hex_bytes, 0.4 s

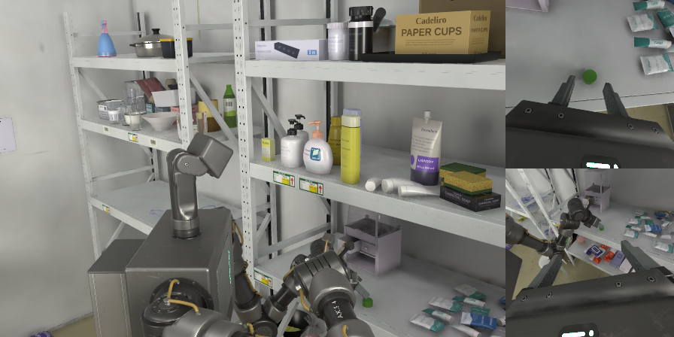R 158 569 1092, 23 44 87, 97 -11 -20, 110. L 308 806 1457, 59 75 28, 43 0 -90, 52. Camera 867, -1 26 97, 100 4 0

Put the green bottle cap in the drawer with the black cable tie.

80080080080080080000080F80893D8008008008D1
